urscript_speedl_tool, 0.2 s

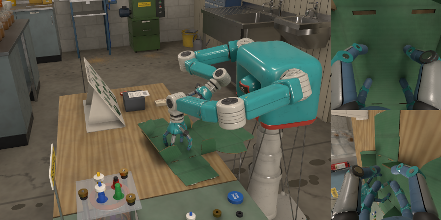R 91 669 1431, -75 61 -25, 65 59 -49, 31, tips 0 -23 123, 22 0 123, 0 22 122, -22 0 122. L 27 762 1244, 0 100 0, -38 0 -92, 86, tips 0 50 123, 50 0 123, 0 -50 123, -50 0 123. Base. Camera 777, -1 43 90, 100 3 0

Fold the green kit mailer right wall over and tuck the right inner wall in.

speedl(in_tool([-0.003, 0.000, 0.007, 0.09, 0.02, 0.04]), a=5) # right
rq_move(186) # right
set_thumb([0.000, 0.000, 0.000]) # right
set_index([0.000, 0.000, 0.000]) # right
set_middle([0.000, 0.000, 0.000]) # right
set_ring([0.000, 0.000, 0.000]) # right
speedl(in_tool([-0.002, 0.001, 0.007, 0.00, 0.00, 0.00]), a=5) # left
rq_move(80) # left
set_thumb([0.000, 0.000, 0.000]) # left
set_index([0.000, 0.000, 0.000]) # left
set_middle([0.000, 0.000, 0.000]) # left
set_ring([0.000, 0.000, 0.000]) # left
set_base([0.000, 0.000, 0.00])
